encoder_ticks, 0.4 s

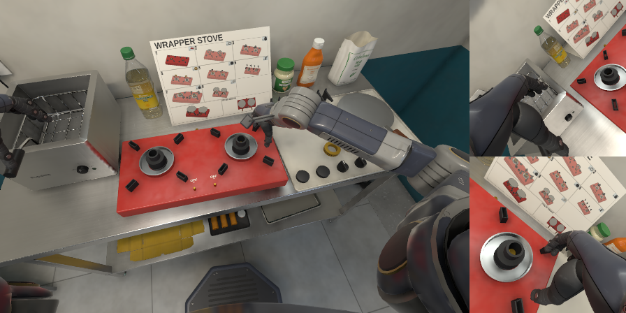R joints 49 63 -90 104 38 -70 47, 515 -143 139, 0 0 -100, 99 17 0, 72, tips 15 4 124, 24 90 126, 6 90 126, -10 40 66, -21 39 60. L joints 86 73 -57 108 80 -89 2, 422 381 311, 0 0 -100, -98 20 0, 96, tips 15 12 123, 21 -106 124, 4 -106 125, -13 -107 122, -28 -104 102. Torso joints 718. Base. Head -7 57. Camera 103 -7 666, 53 -7 -84, -12 -99 0
2611,2770,1026,3233,2480,1255,2582,72,15,4,124,24,90,126,6,90,126,-10,40,66,-21,39,60,3028,2877,1405,3276,2960,1031,2071,96,15,12,123,21,-106,124,4,-106,125,-13,-107,122,-28,-104,102,718,0,0,2048,1969,2700

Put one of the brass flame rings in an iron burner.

2810,2739,966,3208,2466,1340,2526,72,15,4,124,24,91,126,6,91,126,-10,40,66,-21,39,60,3028,2877,1404,3276,2959,1032,2070,96,15,12,123,21,-106,124,4,-106,125,-13,-107,122,-28,-104,102,719,0,0,2048,1970,2699
